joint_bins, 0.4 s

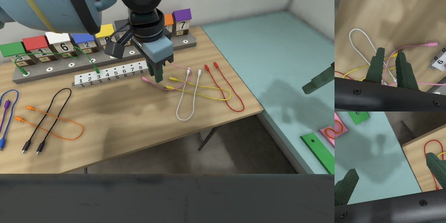R joints 115 77 -61 120 96 -105 38, 428 -391 185, 8 1 -100, -7 100 1, 110. L joints 135 20 -92 98 99 -87 22, 499 32 151, 3 -5 -100, 82 57 -1, 20. Torso joints 299. Base. Head 0 60. Camera 213 0 442, 50 0 -87, 0 -100 0

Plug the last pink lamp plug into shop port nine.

128 128 128 128 128 128 128 255 126 103 121 93 133 99 71 46 128 128 128 128 128 128
